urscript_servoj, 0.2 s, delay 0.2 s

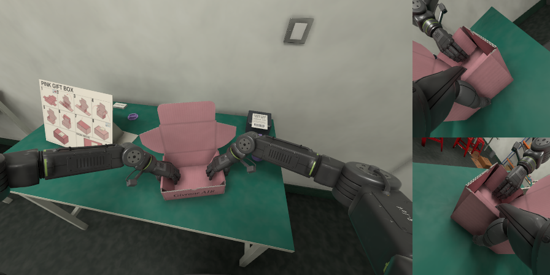R joints 61 33 -81 87 92 -57 -53, 482 -56 24, 3 -6 -100, -11 99 -6, 42, tips 12 26 105, 18 82 106, 3 80 105, -10 78 102, -23 77 91. L joints 79 51 -111 100 103 -35 -48, 455 157 21, 3 6 -100, -11 99 6, 33, tips 13 -25 106, 18 -70 107, 4 -71 105, -10 -72 102, -23 -77 91. Torso joints 730. Base. Camera 129 1 603, 70 0 -71, 0 -100 0
servoj([1.0648, 0.5830, -1.4206, 1.5154, 1.6080, -0.9995, -0.9274]) # right
rq_move(122) # right
set_thumb([0.012, 0.026, 0.105]) # right
set_index([0.018, 0.082, 0.106]) # right
set_middle([0.003, 0.080, 0.105]) # right
set_ring([-0.010, 0.078, 0.102]) # right
set_little([-0.023, 0.077, 0.091]) # right
servoj([1.3845, 0.8932, -1.9338, 1.7526, 1.7896, -0.6111, -0.8399]) # left
rq_move(151) # left
set_thumb([0.013, -0.025, 0.106]) # left
set_index([0.018, -0.070, 0.107]) # left
set_middle([0.004, -0.071, 0.105]) # left
set_ring([-0.010, -0.072, 0.102]) # left
set_little([-0.023, -0.077, 0.091]) # left
set_torso([0.730])
set_base([0.000, 0.000, 0.0000])

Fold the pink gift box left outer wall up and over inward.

servoj([1.0572, 0.5666, -1.4276, 1.4790, 1.6185, -1.0122, -0.9455]) # right
rq_move(172) # right
set_thumb([0.012, 0.024, 0.104]) # right
set_index([0.019, 0.056, 0.107]) # right
set_middle([-0.001, 0.065, 0.109]) # right
set_ring([-0.016, 0.060, 0.104]) # right
set_little([-0.024, 0.077, 0.091]) # right
servoj([1.3709, 0.8723, -1.9364, 1.7198, 1.8139, -0.6262, -0.8345]) # left
rq_move(200) # left
set_thumb([0.014, -0.040, 0.102]) # left
set_index([0.017, -0.059, 0.106]) # left
set_middle([0.004, -0.066, 0.104]) # left
set_ring([-0.010, -0.071, 0.102]) # left
set_torso([0.729])
set_base([0.000, 0.000, 0.0001])
